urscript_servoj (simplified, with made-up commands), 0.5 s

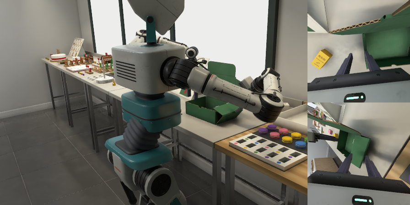R joints 54 48 -54 95 107 -71 26, 472 -101 108, -2 74 -67, 15 -66 -73, 50. L joints 111 41 -120 100 102 -73 54, 473 221 89, 0 3 -100, 2 -100 -3, 49. Torso joints 353. Base. Camera -600 -1045 582, 51 81 -30, 83 -55 -6
right: servoj([0.9456, 0.8356, -0.9377, 1.6659, 1.8600, -1.2465, 0.4470])
right: rq_move(154)
left: servoj([1.9287, 0.7076, -2.0932, 1.7368, 1.7815, -1.2803, 0.9422])
left: rq_move(157)
set_torso([0.353])
set_base([0.000, 0.000, 0.0000])

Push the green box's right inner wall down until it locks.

right: servoj([0.8945, 0.7712, -0.9911, 1.6182, 1.8456, -1.1286, 0.5323])
left: servoj([1.9112, 0.6917, -2.1067, 1.7312, 1.7637, -1.2671, 0.9561])
left: rq_move(155)
